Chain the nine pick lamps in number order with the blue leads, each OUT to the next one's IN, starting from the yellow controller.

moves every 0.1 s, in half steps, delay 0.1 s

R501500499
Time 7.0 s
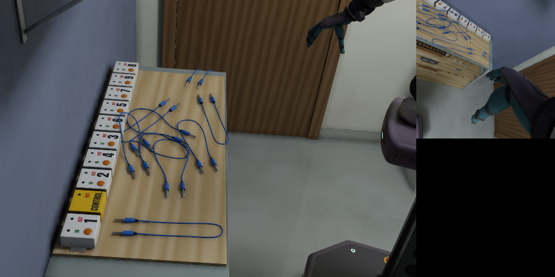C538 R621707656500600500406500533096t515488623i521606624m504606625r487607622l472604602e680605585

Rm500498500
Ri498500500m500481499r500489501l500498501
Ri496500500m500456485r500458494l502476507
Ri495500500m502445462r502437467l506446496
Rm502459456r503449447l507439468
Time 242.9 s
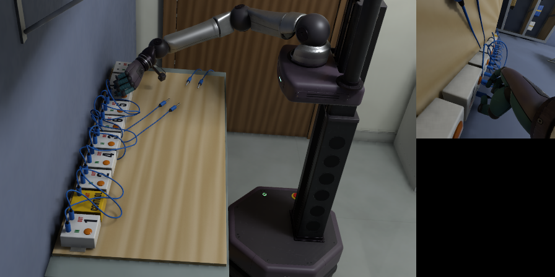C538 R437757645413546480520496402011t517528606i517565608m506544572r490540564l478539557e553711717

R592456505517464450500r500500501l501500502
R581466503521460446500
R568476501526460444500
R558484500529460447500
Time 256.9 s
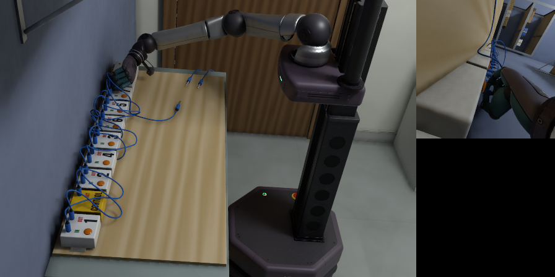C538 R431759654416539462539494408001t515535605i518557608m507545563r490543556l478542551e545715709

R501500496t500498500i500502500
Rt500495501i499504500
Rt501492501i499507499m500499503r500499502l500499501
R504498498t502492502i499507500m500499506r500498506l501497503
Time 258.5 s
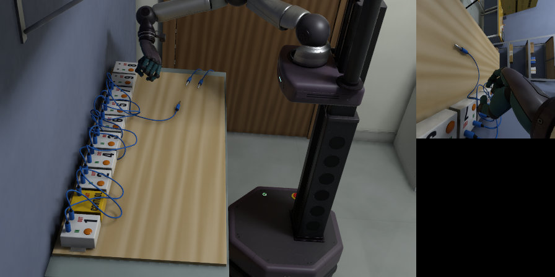C538 R463749653461581456573497431011t518528607i518566608m507544574r490541566l479540559e545686713

R573506465550454465500
R573510462553454468500
R574512460555454472500
R574514460556454476500
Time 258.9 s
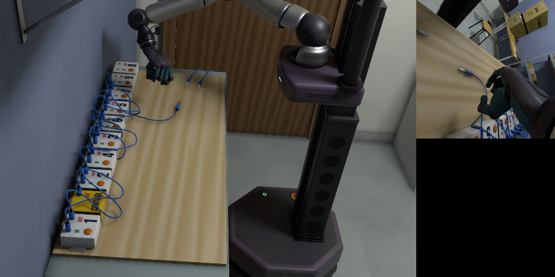C538 R475751648485595472586498449011t518528607i518566608m507544574r490541566l479540559e536676701

R574516460558454480500
R571516463555456483500e463476414
R560514469546464489500
R546510478534474494500
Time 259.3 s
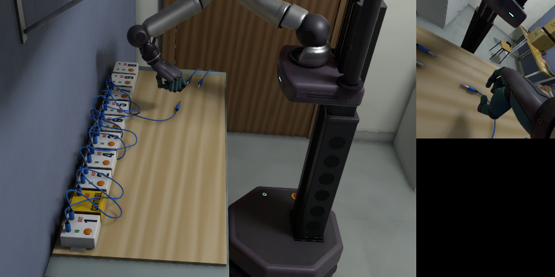C538 R489754642502600506597500476011t518528607i518566608m507544574r490541566l479540559e529670687

R529506487520484497500
R515502495510492498500
hold
hold
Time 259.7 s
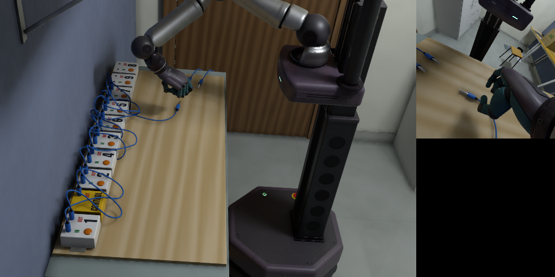C538 R493755640503598519599500486011t518528607i518566608m507544574r490541566l479540559e526668680

R501498501
hold
R503506503506502500500
R503520506516502498500
R503544511525502497500
R503570514535502495500
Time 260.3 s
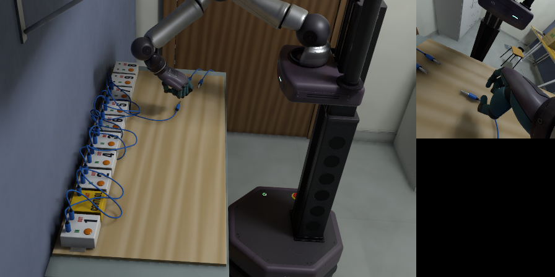C538 R493756641503598522599500485011t518528607i518566608m507544574r490541566l479540559e526668679

R505584515537504494500
R505584513528502497500
R503568508518502498500
R503546506
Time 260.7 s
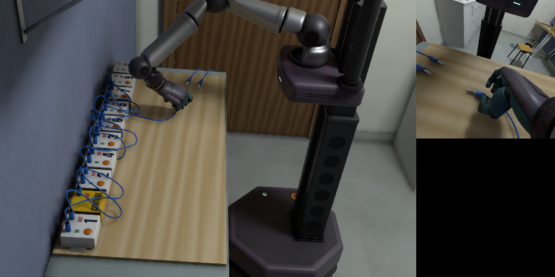C538 R494769644507591540599499483011t518528607i518566608m507544574r490541566l479540559e521677670

R501526501
hold
hold
hold
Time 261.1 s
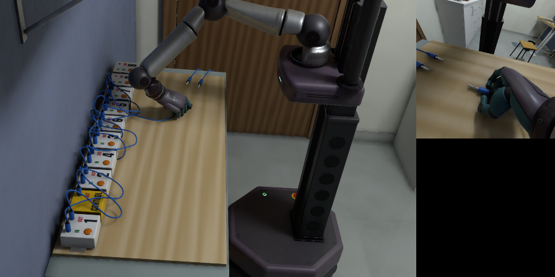C538 R494775644508590543599500483011t518528607i518566608m507544574r490541566l479540559e520681667

hold
Rt500505500i501495500
hold
Ri501495500
Ri500495500
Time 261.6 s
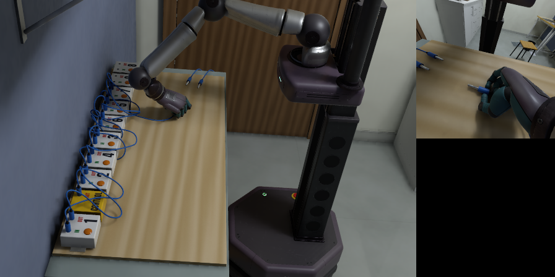C538 R494775644507590543599500483005t518532607i518561608m507544574r490541566l479540559e520681667

Rt500501500i500495500
Rt500498500i499500500
Rt500500498i500498498r500500499
Rt500504497i501496497m500500497r500500497l500500498
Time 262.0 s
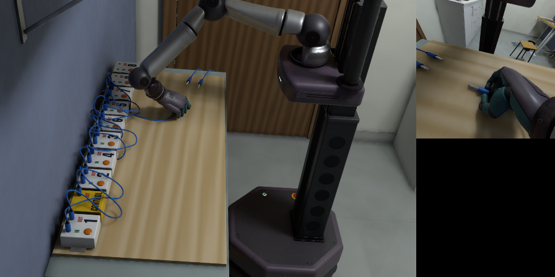C538 R494775644507590543599500483004t518532607i518559608m507544574r490541566l479540559e520681667

Rt500506497i501494497
Rm500500497r500500497l501500497
Rt501506498i501494498m500500497r500500497
Rm500500497l501500498
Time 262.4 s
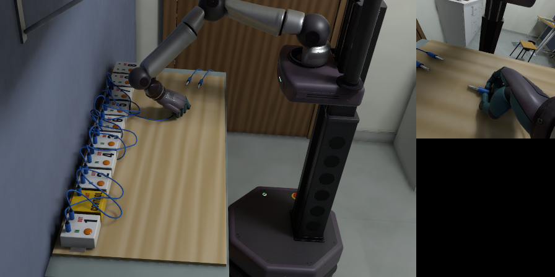C538 R494775644507590543599500483002t518534605i519558607m507544571r490541563l479540557e520681667

Ri501493497m500500497r499500497l500500498
Rt500506498m500500497l500500498
Rm500500497r500500497l500500498
hold
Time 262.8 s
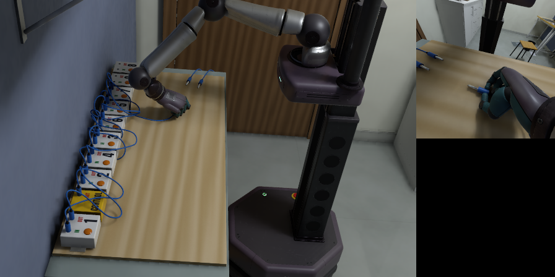C538 R494775644507590543599500483002t518534606i518557608m507544567r490540560l479540554e520681667

Rm500500497r500501497l500501498
hold
R503492503
R503480503497500500500m500501499r500501499l500501499e503492511
R495460511493506502500e508482527
